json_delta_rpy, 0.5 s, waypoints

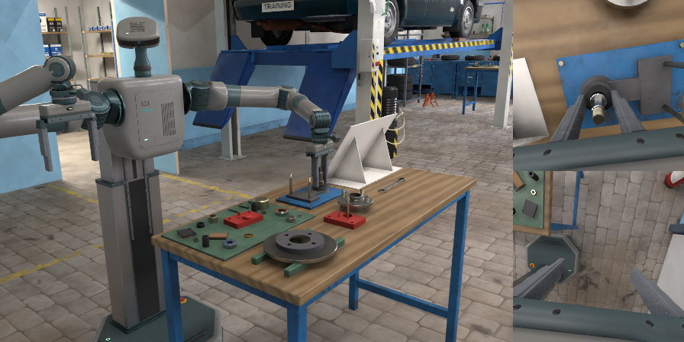R 325 -455 297, 0 0 -100, 0 -100 0, 128. L 523 484 42, 0 0 -100, 0 -100 0, 49. Base. Camera 1610 -1095 621, -65 71 -27, 75 67 -3

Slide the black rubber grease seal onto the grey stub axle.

{"right": {"position": {"x": 0.0, "y": 0.1, "z": 0.0}, "rotation": {"roll": 0.0, "pitch": -0.1, "yaw": 0.0}}, "left": {"position": {"x": 0.2, "y": 0.6, "z": -1.2}, "rotation": {"roll": 0.1, "pitch": 0.0, "yaw": 0.0}, "grip": 0.47}, "base": {"forward": 0.0, "left": 0.1, "turn_left": 0.0}}
